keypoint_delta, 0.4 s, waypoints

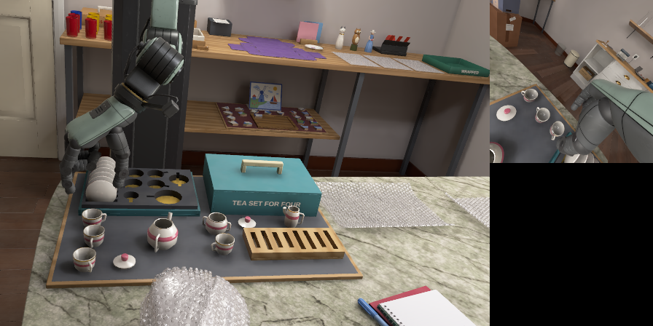R -225 446 764, 0 100 0, -88 0 -48, 45, tips 19 12 149, 19 100 150, 8 53 89, -13 48 79. Base. Camera 557, 6 43 90, 99 -14 0

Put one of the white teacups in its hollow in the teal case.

R516526397486501510511500490t500500500i500500500m500500500r500500500 B500500500
